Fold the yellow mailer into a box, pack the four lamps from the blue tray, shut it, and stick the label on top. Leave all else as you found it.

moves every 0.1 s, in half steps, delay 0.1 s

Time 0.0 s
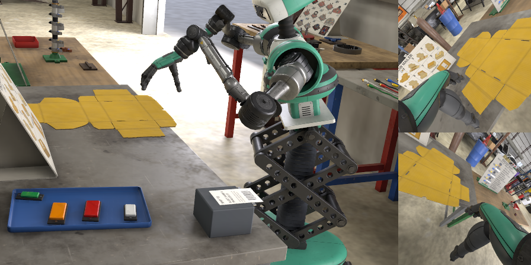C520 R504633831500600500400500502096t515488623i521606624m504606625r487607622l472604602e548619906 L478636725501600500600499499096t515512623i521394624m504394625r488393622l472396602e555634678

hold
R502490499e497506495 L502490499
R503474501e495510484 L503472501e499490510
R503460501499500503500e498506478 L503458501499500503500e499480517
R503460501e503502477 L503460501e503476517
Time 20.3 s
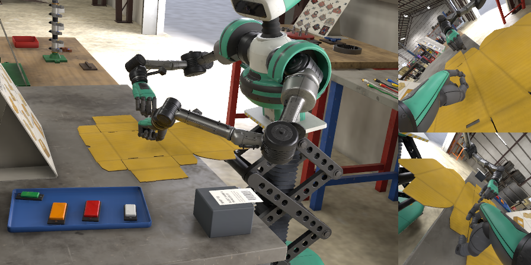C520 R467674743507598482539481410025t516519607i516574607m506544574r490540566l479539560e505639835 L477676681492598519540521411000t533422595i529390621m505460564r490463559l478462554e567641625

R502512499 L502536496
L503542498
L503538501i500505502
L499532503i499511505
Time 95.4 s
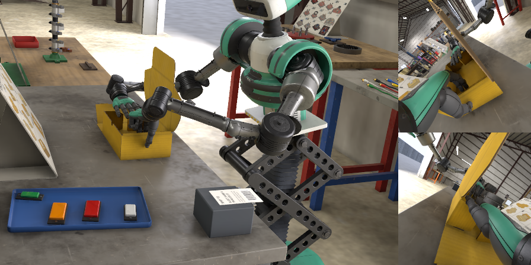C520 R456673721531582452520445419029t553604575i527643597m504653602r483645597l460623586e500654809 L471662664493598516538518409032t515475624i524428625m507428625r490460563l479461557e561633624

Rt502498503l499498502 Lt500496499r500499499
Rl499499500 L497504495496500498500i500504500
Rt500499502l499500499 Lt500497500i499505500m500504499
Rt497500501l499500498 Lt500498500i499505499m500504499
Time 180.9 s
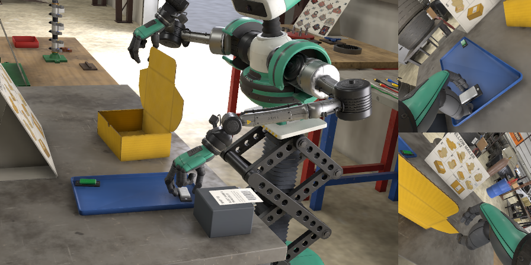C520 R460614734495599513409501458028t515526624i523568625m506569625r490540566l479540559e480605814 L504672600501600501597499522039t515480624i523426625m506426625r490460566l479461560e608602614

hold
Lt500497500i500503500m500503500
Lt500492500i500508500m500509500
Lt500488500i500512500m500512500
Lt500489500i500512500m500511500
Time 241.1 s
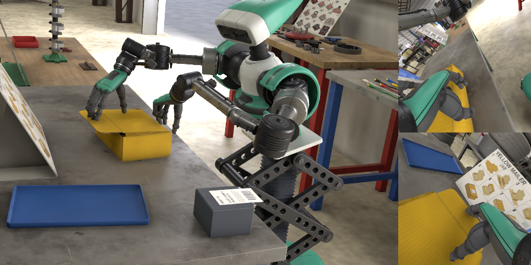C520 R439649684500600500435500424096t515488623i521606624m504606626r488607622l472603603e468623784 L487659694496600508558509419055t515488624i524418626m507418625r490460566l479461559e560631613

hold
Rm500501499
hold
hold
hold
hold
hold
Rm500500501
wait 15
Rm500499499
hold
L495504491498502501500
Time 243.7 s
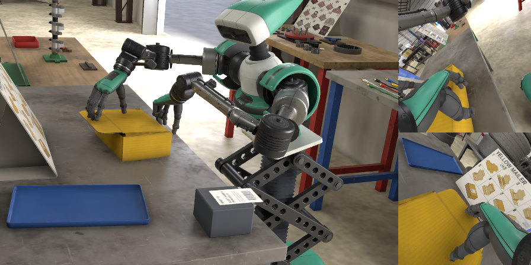C520 R439649684500600500435500424096t515488623i521606624m504606625r488607622l472603603e468623784 L487660694496600508558509419055t515488624i524418626m507418625r490460566l479461559e560631613

L487510482498502504500
Rm500501501 L488520484
L496526493
L499520498
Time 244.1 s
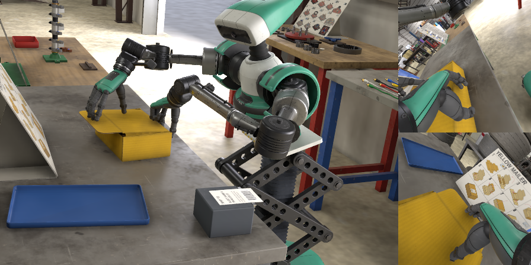C520 R439649684500600500435500424096t515488623i521606624m504606625r488607622l472603603e468623784 L484663692495600507557509418055t515488624i524418626m507418625r490460566l479461559e561632613

hold
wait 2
Lm499500500
hold
hold
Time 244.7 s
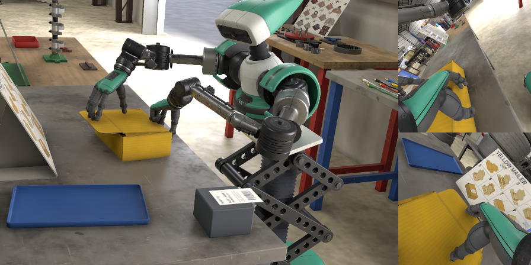C520 R440649684500600500435500424096t515488623i521606624m504607626r488607622l472603603e468623784 L484663692493600507557510418055t515488624i524418626m506418625r490460566l479461559e561633613

hold
L500508500r499500501
Rm500499499 L500506500
hold
L501506502
Rm500501500 Lm499500499
hold
Lr500499500
hold
hold
Lm500499501
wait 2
R497504499502502499500 Lm499500500
R489512497502514496500 Lr500500501
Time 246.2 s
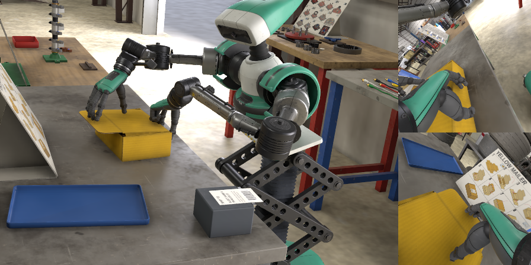C520 R439649684500600501435501424096t515488623i521606624m504607625r488607622l472603603e468623784 L484663692493600507557510418055t515489624i524418626m506418625r490460566l479461559e561633613

R481520495507522491500
R484520496516514484500m500500501
R492516495523504477500
R498516497525500476500
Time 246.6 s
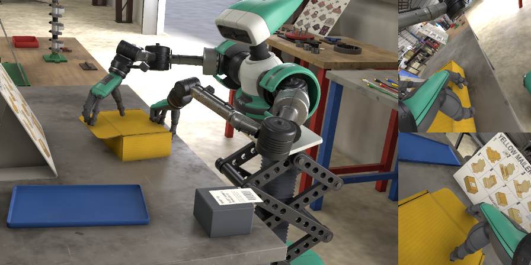C520 R437653684512599510428515432096t515488623i521606624m505607625r488607622l472603603e469622775 L485663692494600507557509418055t515489624i524418626m506418625r490460566l479461559e561633613

R501520497525500476500
R504524500527500475500
R504524500525500476500m499499500
R498522497522500478500
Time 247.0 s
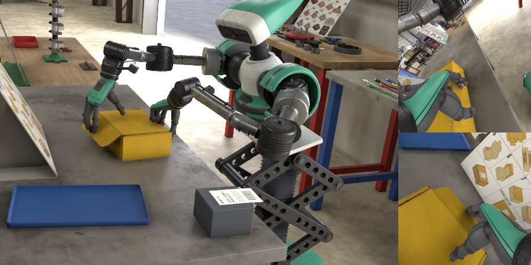C520 R438656684528592527433539437096t515488623i521606624m504607625r488607622l472603603e472620763 L485663692494600507557509418055t515489624i524418626m506418625r490460566l479461559e561633613

R486520492516500484500 Lm500501500
R469516484510500489500
R463512480i500499501m500499501
R476506487
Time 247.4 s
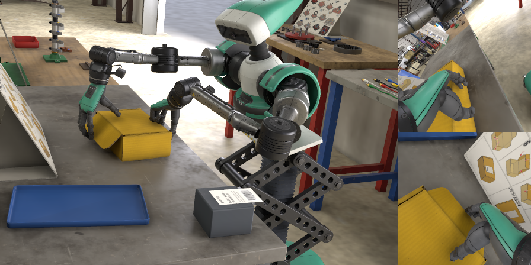C520 R433658681537587533437549440096t515488623i521608623m503606625r488607622l472603603e480617747 L484663692494600507557510418055t515489624i524418626m506418625r490460566l479461559e561633613

Ri500497501m501500500
Lr501500500
hold
Ri501500500
hold
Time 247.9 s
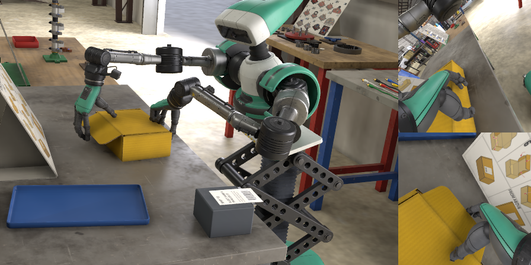C520 R432658680536587533437549440096t515487623i521605624m504606625r488607622l472603603e481616744 L484663692494600507557509418055t515489624i524418626m506419625r490460566l479461559e561633613

Lr499500500
hold
hold
Lm500499500
Ri500501500
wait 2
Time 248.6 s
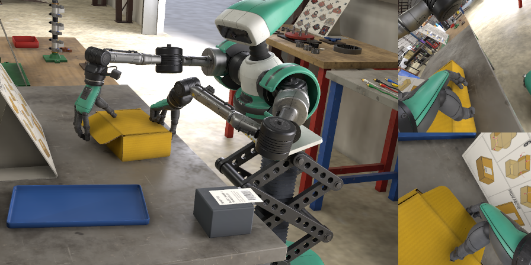C520 R432658680536587533437549440096t515487623i521606624m504606625r488607622l472603603e481616745 L484663692494600507557509418055t515489624i524418626m507418625r490460566l479461559e561633613

hold
hold
Ri499500500
hold
hold
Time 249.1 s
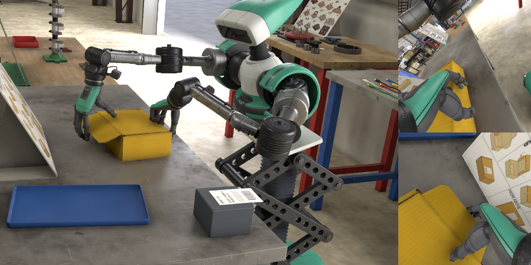C520 R432658680536587533437549440096t515487623i521607624m504606625r488607622l472603603e481616745 L484663692494600507557509418055t515489624i524418626m507418625r490460566l479461559e561633613

R511480507e481490535
R525462515e469480558 Lm499500500
R531454521500500500500i501497501e474478553
R533450520500498500500i501493503
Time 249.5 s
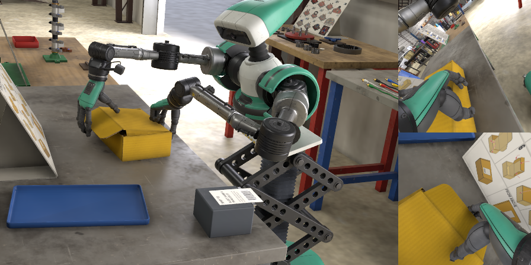C520 R436652683535588533436548440096t515487623i520613621m504606625r488607622l472603603e477613753 L485663692493600507557510418055t515489624i524418626m506418625r490460566l479461559e561633612

R537458522499490498500i501490504 L499510498500500496500m499499500r501499501
R537472527499480498500i501488505
R534486529497472499500i502487505
R526494528497468502500i502488504 Lm501500500
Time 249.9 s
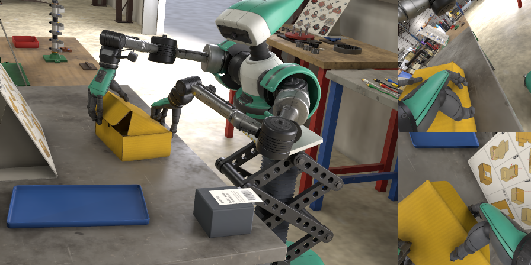C520 R443645688530589536443546432096t515487623i521608623m504606625r488607622l472603603e473611763 L485662692492599507556510418056t515489624i524418626m505418625r490460566l479461559e561632612

R517500525493466504500i501489503
R510504520489466504500i501491503
R500506516484468505500 Lr500499501
R495508515481470507500
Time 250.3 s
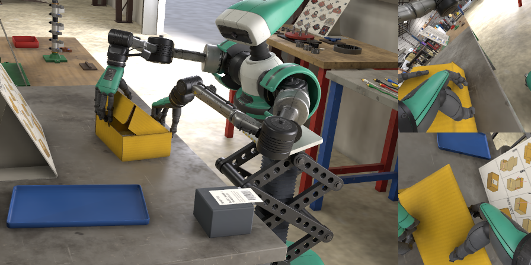C520 R445646692517592535459539417096t516486622i521603625m504606625r488607622l472603603e470615773 L485662692491599506556510418055t515489624i524418626m506418625r490460566l479461559e561632612

R493510511477472509500t498502501i500495501 L496516498l500501501
R490512511475476508500i500497501
R489516509470484509500t497504501i500499500
R489520509467494511500i501501500 Lr499499501
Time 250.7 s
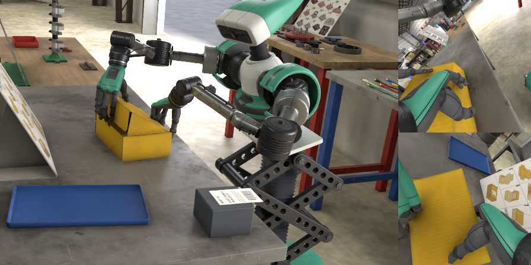C520 R443648693506598520470521407096t520481620i520601626m504606625r488607622l472603603e468620783 L485662692492599507556510418055t515489624i524418626m506418625r490459566l479462560e561632612

R484522505464498510500t493510503i502501500 Ll500499499
R479524501466496509500t491514505i503501500
R484516500475496508500t491513504i503500500 Lr500500501
Rt493511503i502500500
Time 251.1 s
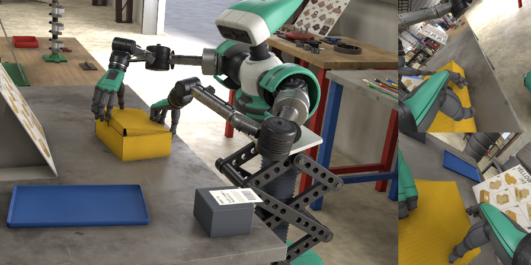C520 R440651693500600500470500405096t514489623i522603625m504606625r488607622l472603603e469627793 L484663692493600507557510418055t515489624i524418626m507418625r490459566l478461559e561633613

R497502499i499503499
R497502499497498499500t498505501
Rt500503501
Rt501502501
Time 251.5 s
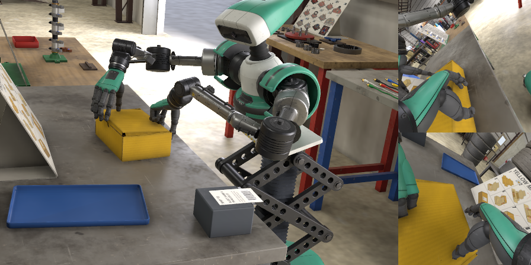C520 R440651693500600499471499404096t512492624i521605624m504606625r488607622l472603603e469627794 L484663692494600507557509418055t515489624i524418626m507418625r490460567l478461559e561633613

R498502497497500502500t501501501 Lm499501500
R502498485484500505500t501500500 Lr501500500
R506496475474500507500t502501500
R505506481480500505500t503502501
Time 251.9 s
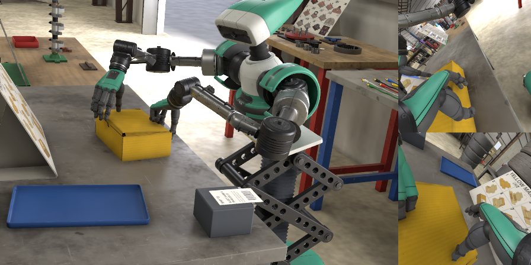C520 R441650690497599489471489405096t512488623i521606624m504606625r488607622l472603603e470630795 L485663692494600507557509418055t515489624i524418626m506418625r491460566l478461559e561633613

R502520492t504502501
R500518496
R499510498498500501500t504501501
Lr499501500
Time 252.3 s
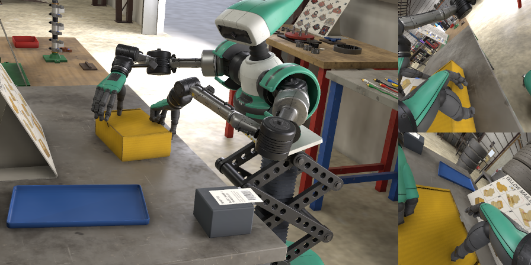C520 R441651688496599486471485405096t513488623i521606624m504606625r488607622l472603603e470631796 L485663692494600507557509418055t515489624i524418626m506419625r491460567l479461559e561633613

hold
Rt505502501 Lm500499500
hold
R500512500 Lr500500499
Rt505502500
Rt506502500
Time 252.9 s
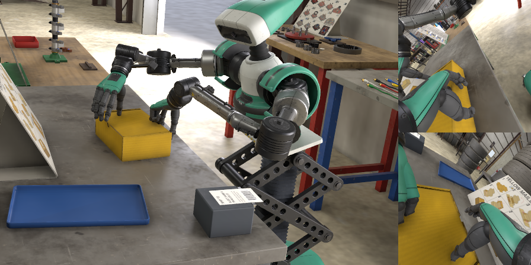C520 R441652689495599486472485405096t513488623i521606624m504606625r488607622l472603603e470631796 L484663692494600507557509418055t515489624i524418626m506418625r490460567l478461559e561633613

hold
Rt506502501
hold
Rt506502501
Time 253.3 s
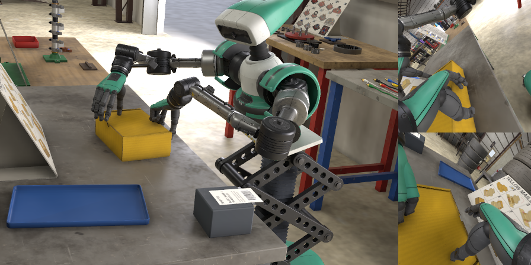C520 R441652689496599487472486405096t514488622i521606624m504606625r488607622l472603603e470631796 L484663692494600507557509418055t515489624i524418626m506418625r490460566l478461559e561633613

Lr500500499
Rt507502501
R501508497 L504500500
R501496497 L518488499
R501486497 L523480500
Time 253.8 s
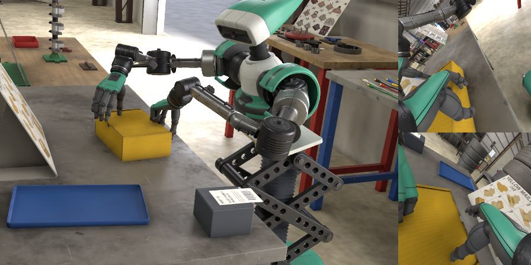C520 R441651689496599487472486405096t517488623i521606624m504606625r488607622l472603603e470631796 L486663692495600507557509418055t515489624i524418626m506418625r490460566l478461559e562632612

R502486499 L515484502
Rt497500500 L505494501
Rt495499500 Lr500500501
hold
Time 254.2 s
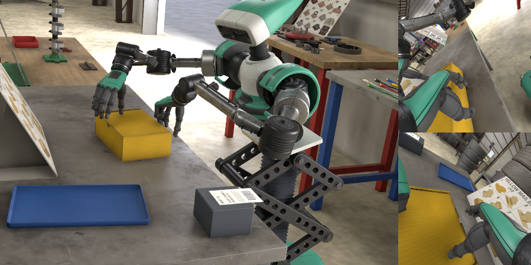C520 R441650688495599485471485405096t518489623i521606624m504606625r488607622l472603603e470631796 L488660692495600507557509418055t515489624i524418626m506418625r490460566l478461559e563631612

Rt497499500
R500498500
R501488502e502502496 L501488502e500504504
R503468501498500501500e512502488 L503470501499500503500e502506511
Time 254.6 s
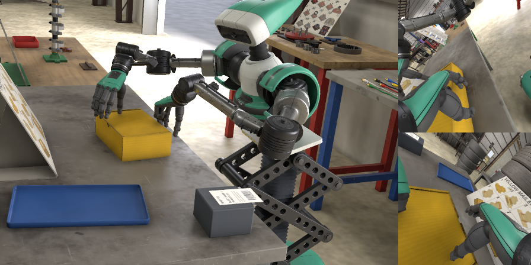C520 R441649688495599485471485405096t515488623i521606624m504606625r488607622l472603603e470631796 L488660692495600507557509418055t515489624i524418626m506418625r490460566l478461559e562632612

R503450501e518496480 L503454501e503498517
R503444501e522488475 L503446501e501492521
R501450502e523484477 L502450499e500490523
R498462501e523480479 L500460500e503486521
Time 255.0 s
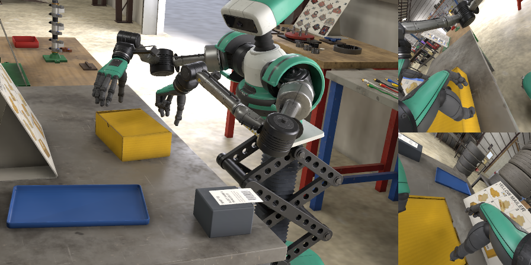C520 R441637689495599484472483406096t515488623i521606624m504606625r488607622l472603603e474629791 L488648692494600507556509418055t515489624i524418626m506418625r490460566l478461559e563631616

R499472498e524482481 L497470499e505486520
R497484499502500499500e525486483 L497480499501500497500e508490521
R497498499e519502484 L499496498e504504519
Re508510490 Le501510509
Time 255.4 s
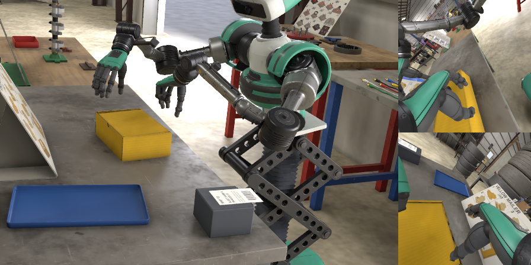C520 R441633688495599485472484405096t515488623i521606624m504606625r488607622l472603603e479626787 L488644692495600507557509418055t515489624i524418626m506418625r490460566l478461559e564629621

hold
hold
hold
L500464472500490500500t500497500i500503500m500503500
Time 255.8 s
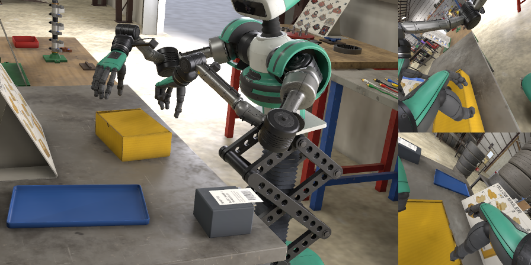C520 R440634688496599485472485405096t515488623i521606624m504606625r488607622l472603603e479627787 L488644692495600507557509418055t515489624i524418626m506418625r490460566l478461559e564630621

L497434441500478500500t500491500i500509500m500509500
L496422428500474500500t500488500i500512500m500512500
R506500494t500508502i500497501m500497500r500497500l500497501 L499424428500474500500t500496500i499503500m500502500r500500499
R533496469493494500500t500513501i500492501m500492500r500491500l500493504 L497422429500474500500t501483497i499508498m500507498r500499498l500500499
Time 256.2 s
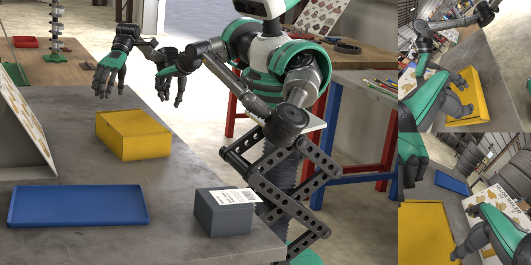C520 R441634688496599485471484405096t515489623i521605624m504605625r488606622l472602604e479627787 L487629678494600506570509429036t515479624i524428626m506427625r490460566l478461559e568623617

R562490440487486501500t500516501i500489501m500488500r500489500l500490505 L497422429500474500500t500498500i500502500m500503500r500499500l501500500
R577488426485484502500t500512500i500488500m500488500r500489500l500489504 L496422428500474500500i500502500m500501500
R579488422484484500500t500511500i500489500m500488500r500489500l500490503 L496422428500474500500t500490498i499507499m500506499r500500499l500500499
R579490422484484500500t500513500i500489500m500488500r500489500l500489501 L497422429500474500500t499501500i500501500m500501500r500501500l500500501
